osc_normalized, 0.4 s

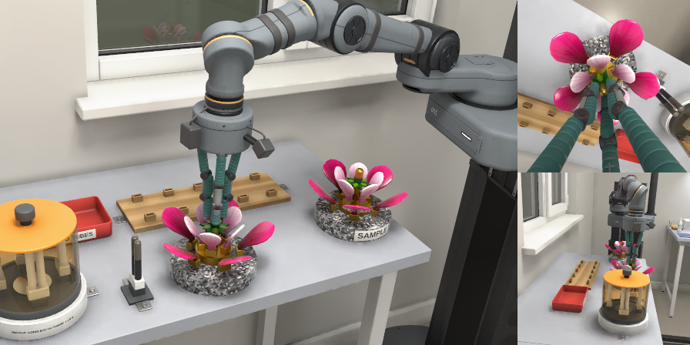R 696 183 124, 2 0 -100, 19 98 1, 15. Base. Camera 950 1155 746, -28 -84 -47, -96 28 7

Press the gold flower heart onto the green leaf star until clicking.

[0.001, -0.001, -0.051, 0.000, 0.000, 0.000, 1.00, 0.000, 0.000, 0.000]
